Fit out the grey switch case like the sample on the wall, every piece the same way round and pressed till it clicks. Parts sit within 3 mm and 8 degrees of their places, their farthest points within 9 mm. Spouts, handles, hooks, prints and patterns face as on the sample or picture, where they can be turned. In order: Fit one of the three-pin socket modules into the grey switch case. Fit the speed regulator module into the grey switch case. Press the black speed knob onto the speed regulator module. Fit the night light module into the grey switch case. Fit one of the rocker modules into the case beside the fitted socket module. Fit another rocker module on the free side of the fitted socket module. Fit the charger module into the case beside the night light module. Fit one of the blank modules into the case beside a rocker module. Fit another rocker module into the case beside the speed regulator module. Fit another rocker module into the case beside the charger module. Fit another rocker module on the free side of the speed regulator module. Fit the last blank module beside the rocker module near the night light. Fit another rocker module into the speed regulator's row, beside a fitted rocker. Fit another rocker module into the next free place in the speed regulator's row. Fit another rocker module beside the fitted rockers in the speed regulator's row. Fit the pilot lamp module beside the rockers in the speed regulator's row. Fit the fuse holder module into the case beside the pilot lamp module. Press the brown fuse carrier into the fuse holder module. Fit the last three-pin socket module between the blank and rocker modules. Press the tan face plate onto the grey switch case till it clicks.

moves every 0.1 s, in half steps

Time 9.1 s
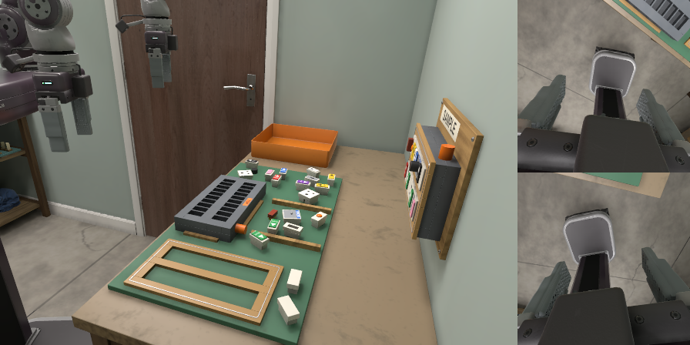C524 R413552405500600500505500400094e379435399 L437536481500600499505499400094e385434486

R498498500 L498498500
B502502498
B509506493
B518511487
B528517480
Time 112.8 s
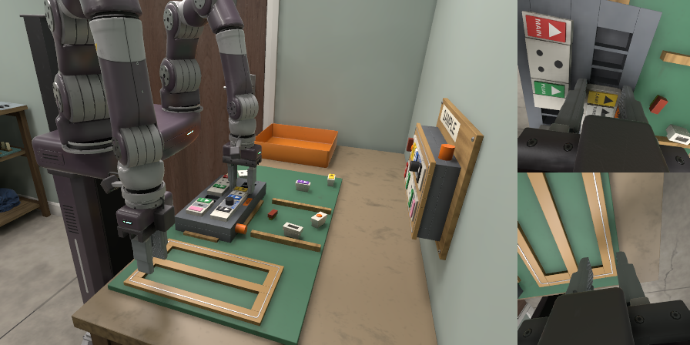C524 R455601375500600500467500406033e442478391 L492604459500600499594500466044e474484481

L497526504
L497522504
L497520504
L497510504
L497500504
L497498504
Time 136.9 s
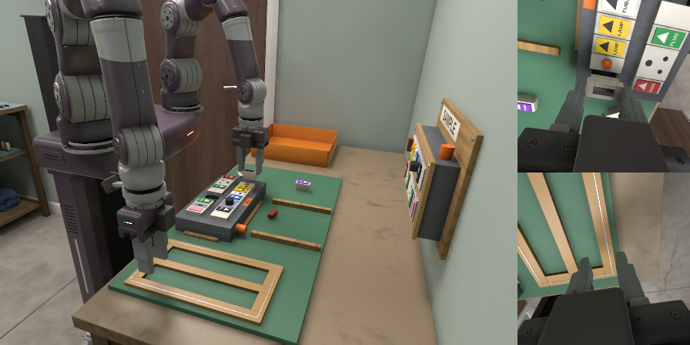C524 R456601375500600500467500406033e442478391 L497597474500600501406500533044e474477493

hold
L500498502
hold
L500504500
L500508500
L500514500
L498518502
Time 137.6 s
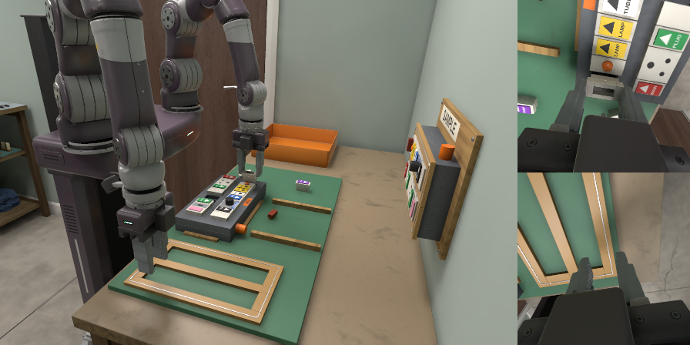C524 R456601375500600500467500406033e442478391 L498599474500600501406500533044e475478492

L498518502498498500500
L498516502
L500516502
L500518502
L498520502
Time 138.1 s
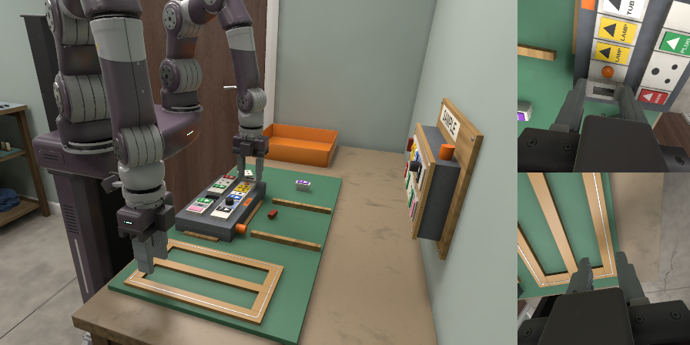C524 R456601375500600500467500406033e442478391 L498603474500600500405500532044e478481490

L498524502
L498526502
L498528502
hold
L498520502
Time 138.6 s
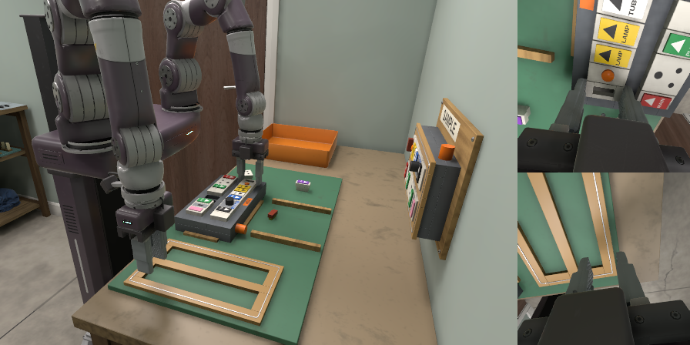C524 R455601375500600500467500406033e442478391 L498605474501600500405501532044e479483489

L498510502
L498500502
L498498502
hold
hold
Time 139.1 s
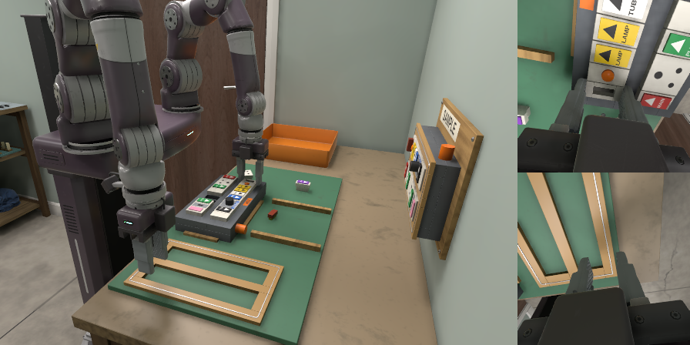C524 R456601375500600500467500406033e442478391 L498605474501600500405501532044e479483489

hold
L498498502500500502511
hold
L498496502
L500486502
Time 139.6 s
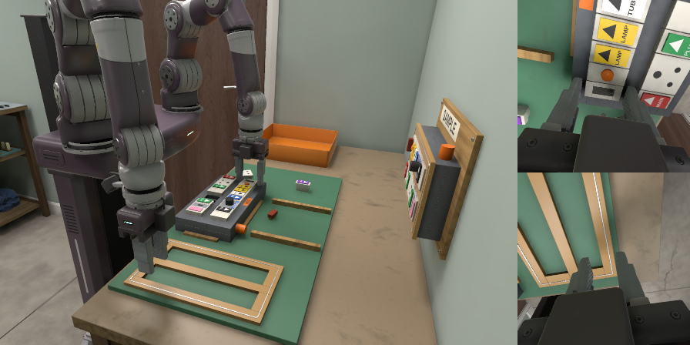C524 R456601375500600500467500406033e442478391 L498605474500600500405500532055e479483489

L500474500
L503464494500492500500
L506462487500480500486
L515476472500462500500
L523490457500446500500
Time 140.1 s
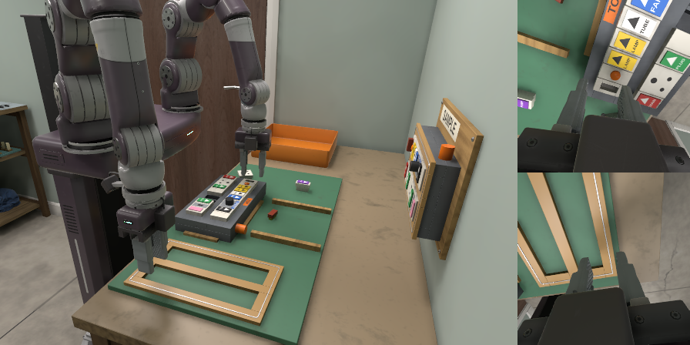C524 R456601375500600500467500406033e442478391 L500597469500600500401500512041e475478491

L527498448500434500500
L529500442500428500500
L530500440500426500500
L529500442498424498500
L529502442498424498500
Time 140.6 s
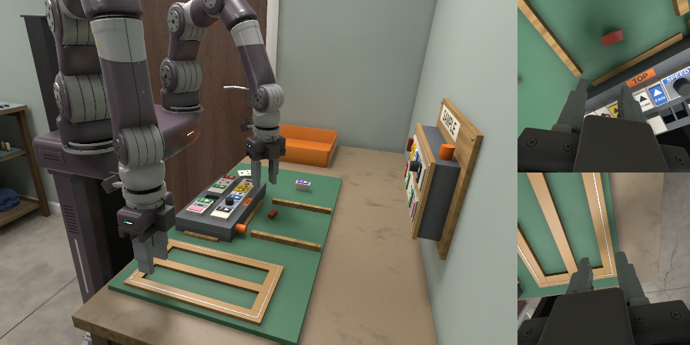C524 R456601375500600500467500406033e442478391 L507597455500600501412500453041e479483482

L529506444498428500500
L526514449498438500500
L520520461498448498500
L512518478498466498500
L506512491498484500500
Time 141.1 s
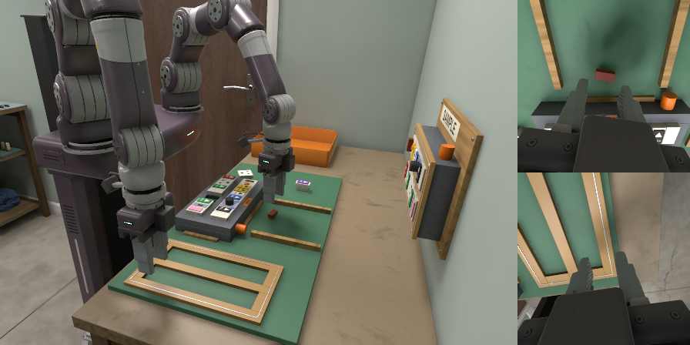C524 R456601375500600500467500406033e442478391 L514601442500600501448500415041e483491475

L502504498498494500500
hold
hold
hold
L498504502
L498510502
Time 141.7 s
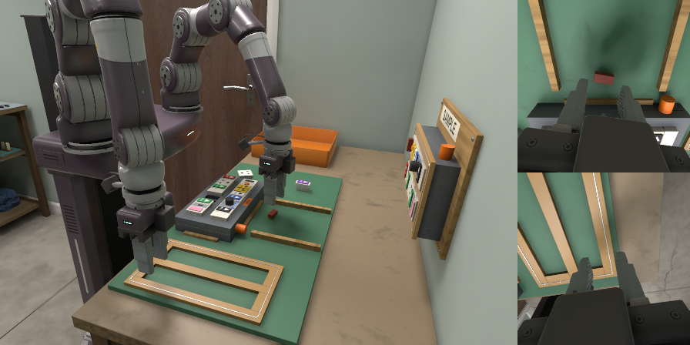C524 R456601375500600500467500406033e442478391 L514602442500600500449500414041e484492474

L498522502
L497532504
L497536504500502500500
L498534502
L498526502
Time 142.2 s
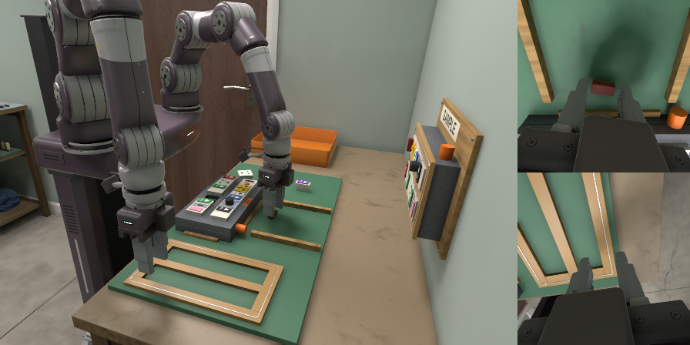C524 R456601375500600500467500406033e442478391 L513611442500600500449500414041e486497472

L498514502500500500460
L497506504
hold
hold
L499498504
L500488502
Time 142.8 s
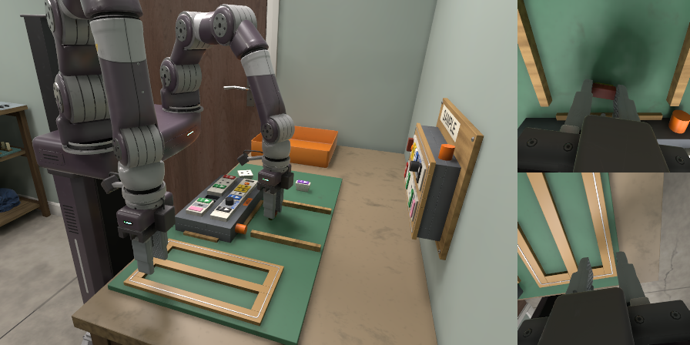C524 R456601375500600500467500406033e442478391 L513613442500600500449500414030e486499471

L500472502
L497440504500502500500
L497414508500506500500
L491418519500520500500
L485438530500534500500
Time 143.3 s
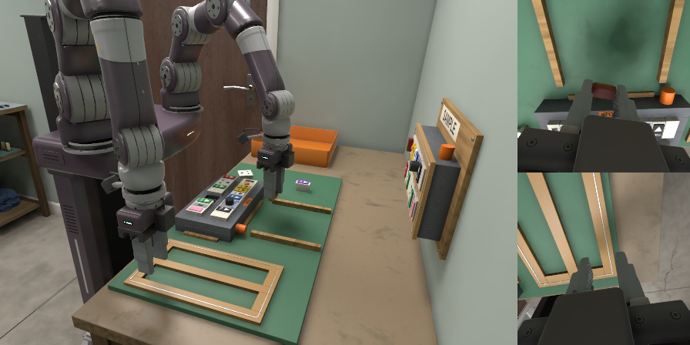C524 R456601375500600500467500406033e442478391 L513599443500600500445500416030e482487477

L479464541500548500500
L474486551502560502500
L471498554502566502500
L469498556502568500500
L469498556500568500500
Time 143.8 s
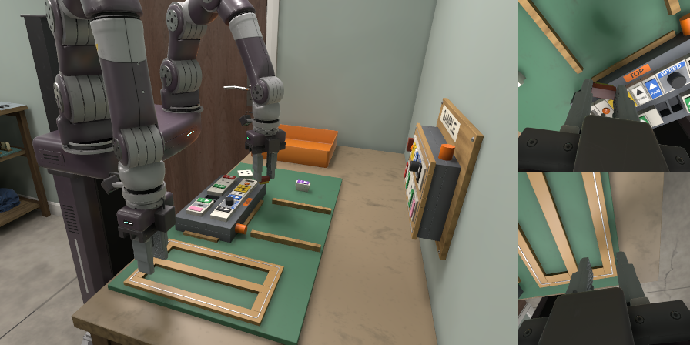C524 R456601375500600500467500406033e442478391 L506593456500600500409500460030e477480485

L471498556500568500500
L471502556502568500500
L471506552502566500500
Re500500498 L474514547502556500500e491500521
L478518539500546500500
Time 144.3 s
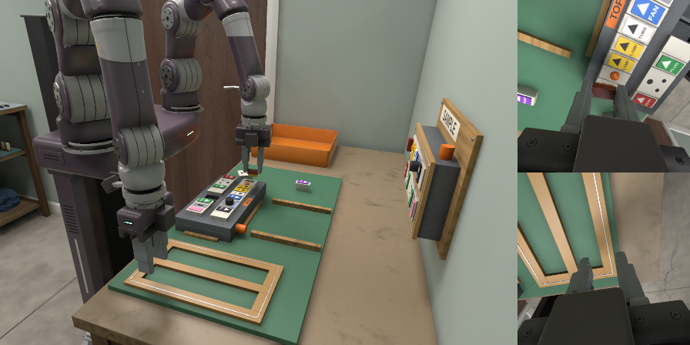C524 R456601375500600500467500406033e442478391 L499594469500600500401500514030e473477492

L486516526500530500500
L492508513500514500500
L497504506500506500500
L500500502500502500500
hold
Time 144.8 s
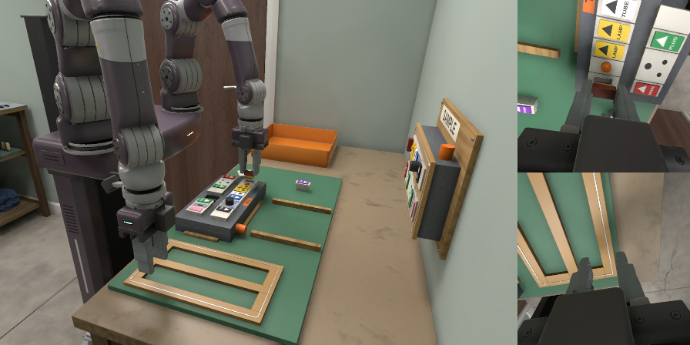C524 R456601375500600500467500406033e442478391 L497597473500600500406500533030e474478493

hold
L498504500
L498510498500498500500
L500514498
L500514500
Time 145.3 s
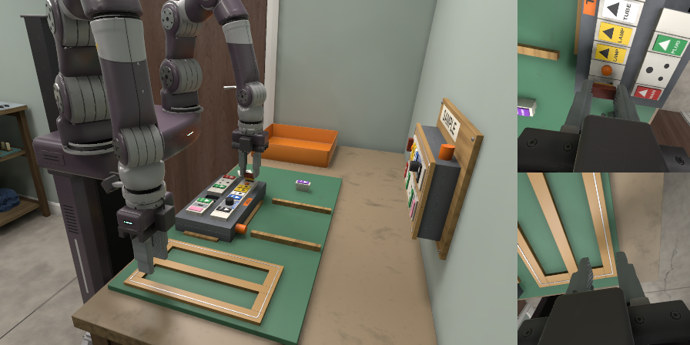C524 R456601375500600500467500406033e442478391 L497599473500600500405500532030e475479491

L498514502
L498514502
L498518502
L498520502
L498524502
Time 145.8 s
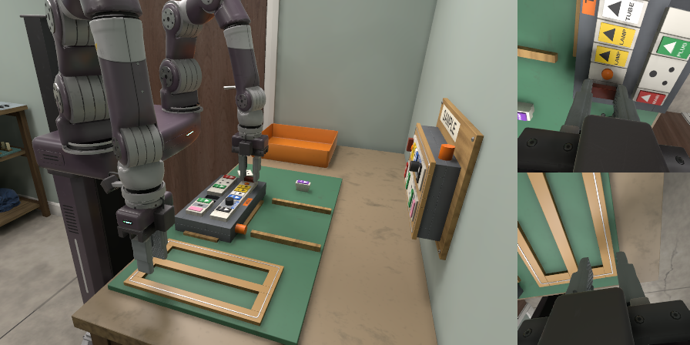C524 R455601375500600500467500406033e442478390 L497602473501600500405500532030e476481490

L498522502
L498524502
L498520502
L498510502
L498502502
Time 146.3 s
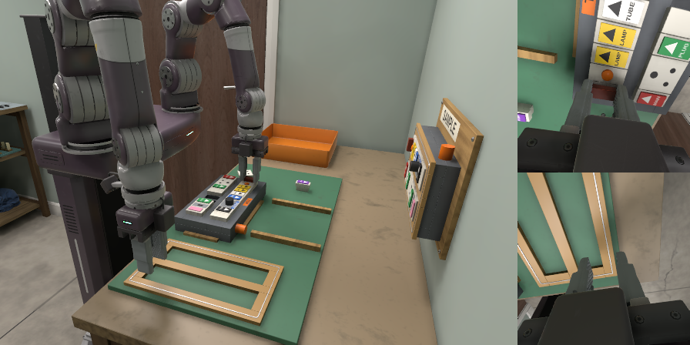C524 R455601375500600500467500406033e442478390 L497603473501600500405501532030e477481490

L498500502
hold
hold
L498500502500500502511
hold
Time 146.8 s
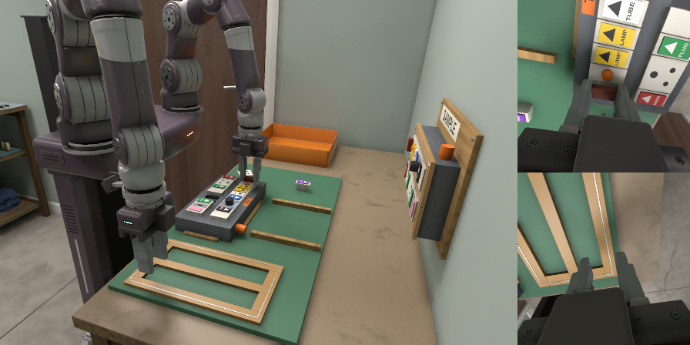C524 R456601375500600500467500406033e442478391 L497603473500600500405500532032e476481490

hold
hold
L498496502
L498488502
L500478502
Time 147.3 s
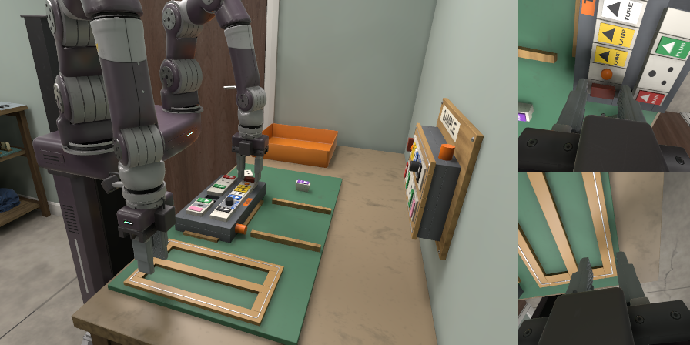C524 R456601375500600500467500406033e442478391 L497601473500600500405500532041e476481490

L498474510500496500500
L495476521500488500514
L491484543500476500500
L489494567500466500500
L487502585500456500500
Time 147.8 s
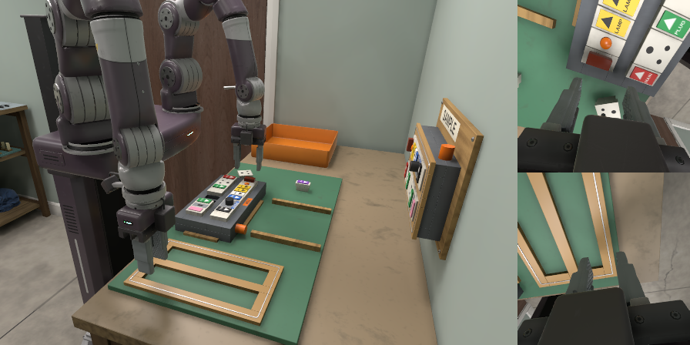C524 R456601375500600500467500406033e442478391 L496597484500600500401500513055e473476497

L485506593500452500500
L487514585502456498500
L489520569502464498500
L493518545502476500500
L496510526500488500500
